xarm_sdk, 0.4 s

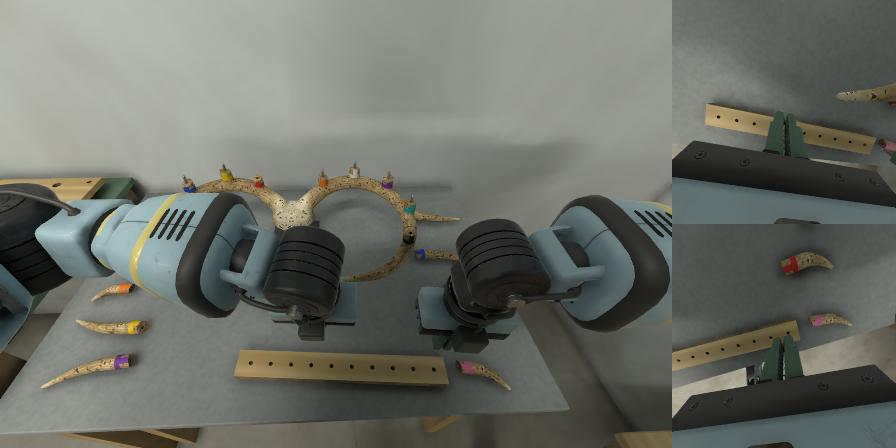R 366 -169 99, 0 -1 -100, -7 -100 1, 4. L 399 28 105, 21 0 -98, -4 -100 0, 4. Base. Head 0 46. Camera 201 0 535, 70 0 -72, 0 -100 0
right.set_servo_cartesian([366.2, -169.1, 98.8, 179.6, -0.2, -4.3])
right.set_gripper_position(34)
left.set_servo_cartesian([398.6, 28.3, 105.2, -179.7, -12.0, -2.4])
left.set_gripper_position(34)
base.move(0.0, 0.0, 0.0)
head.move(-0.1, 45.7)

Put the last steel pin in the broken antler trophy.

right.set_servo_cartesian([409.7, -160.2, 156.9, 179.7, -0.2, -9.9])
right.set_gripper_position(3)
left.set_servo_cartesian([481.5, 68.5, 152.4, -179.8, -11.9, -3.1])
left.set_gripper_position(3)
